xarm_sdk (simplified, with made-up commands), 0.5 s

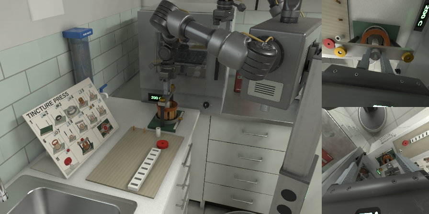R 317 -21 1386, 0 0 -100, 0 100 0, 110. L 553 57 1090, 0 0 -100, 21 -98 0, 28. Base. Camera -175 1093 1650, 53 -71 -46, -80 -60 0
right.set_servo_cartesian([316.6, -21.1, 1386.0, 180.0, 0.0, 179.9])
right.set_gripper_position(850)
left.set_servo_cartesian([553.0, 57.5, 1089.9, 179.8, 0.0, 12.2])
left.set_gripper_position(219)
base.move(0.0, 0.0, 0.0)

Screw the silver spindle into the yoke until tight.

right.set_servo_cartesian([316.3, -20.9, 1385.9, 179.9, 0.0, 179.9])
left.set_servo_cartesian([552.2, 57.2, 1089.7, 179.9, 0.1, -54.5])
left.set_gripper_position(151)
base.move(-0.1, 0.0, 0.0)
